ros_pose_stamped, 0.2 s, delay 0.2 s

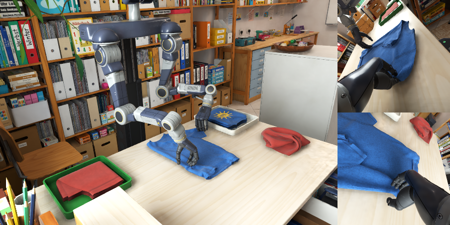R 495 -104 31, -9 -23 -97, 35 90 -25, 36, tips 15 21 124, 21 72 125, 4 72 125, -13 73 121, -27 75 109. L 317 219 25, 1 0 -100, -24 97 0, 0, tips 16 -43 125, 23 -56 126, 3 -46 124, -12 -47 122, -28 -49 109. Base. Camera 1236 -836 717, -69 61 -38, 68 74 -5
right_pose: {position: {x: 0.4952, y: -0.1043, z: 0.0314}, orientation: {x: -0.182, y: -0.975, z: 0.122, w: 0.023}}
right_gripper: {position: 0.0360}
right_thumb: {thumb_x: 0.0149, thumb_y: 0.0212, thumb_z: 0.1244}
right_index: {index_x: 0.0210, index_y: 0.0721, index_z: 0.1253}
right_middle: {middle_x: 0.0042, middle_y: 0.0722, middle_z: 0.1249}
right_ring: {ring_x: -0.0127, ring_y: 0.0728, ring_z: 0.1213}
right_little: {little_x: -0.0274, little_y: 0.0746, little_z: 0.1094}
left_pose: {position: {x: 0.3165, y: 0.2189, z: 0.0255}, orientation: {x: -0.120, y: 0.993, z: 0.002, w: 0.003}}
left_gripper: {position: 0.0000}
left_thumb: {thumb_x: 0.0164, thumb_y: -0.0429, thumb_z: 0.1245}
left_index: {index_x: 0.0230, index_y: -0.0557, index_z: 0.1261}
left_middle: {middle_x: 0.0031, middle_y: -0.0463, middle_z: 0.1241}
left_ring: {ring_x: -0.0125, ring_y: -0.0474, ring_z: 0.1218}
left_little: {little_x: -0.0279, little_y: -0.0491, little_z: 0.1094}
base: {forward: 0.0000, left: 0.0000, turn_left: 0.000}

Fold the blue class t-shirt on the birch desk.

right_pose: {position: {x: 0.5223, y: -0.0887, z: 0.0315}, orientation: {x: -0.182, y: -0.975, z: 0.122, w: 0.022}}
right_thumb: {thumb_x: 0.0148, thumb_y: 0.0213, thumb_z: 0.1244}
right_index: {index_x: 0.0205, index_y: 0.0729, index_z: 0.1254}
right_middle: {middle_x: 0.0042, middle_y: 0.0724, middle_z: 0.1249}
right_ring: {ring_x: -0.0127, ring_y: 0.0729, ring_z: 0.1213}
right_little: {little_x: -0.0270, little_y: 0.0744, little_z: 0.1094}
left_pose: {position: {x: 0.3164, y: 0.2190, z: 0.0255}, orientation: {x: -0.120, y: 0.993, z: 0.002, w: 0.003}}
left_thumb: {thumb_x: 0.0196, thumb_y: -0.0750, thumb_z: 0.1076}
left_index: {index_x: 0.0194, index_y: -0.0368, index_z: 0.1177}
left_middle: {middle_x: 0.0048, middle_y: -0.0407, middle_z: 0.1205}
left_ring: {ring_x: -0.0125, ring_y: -0.0481, ring_z: 0.1218}
left_little: {little_x: -0.0277, little_y: -0.0497, little_z: 0.1094}
base: {forward: -0.0001, left: 0.0000, turn_left: 0.000}
